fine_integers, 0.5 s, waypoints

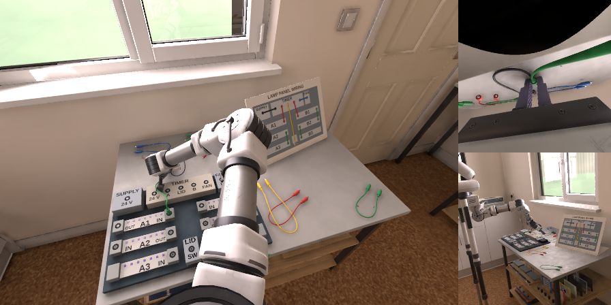R 902 57 16, 66 -7 -75, 11 99 0, 11. Base. Camera 249 -23 672, 70 -20 -69, -28 -96 0
90161,5664,1573,1325,24090,-457,1144,0,0,0

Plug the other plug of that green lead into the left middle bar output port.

89949,5616,2308,1336,24071,-433,28,37,56,-1
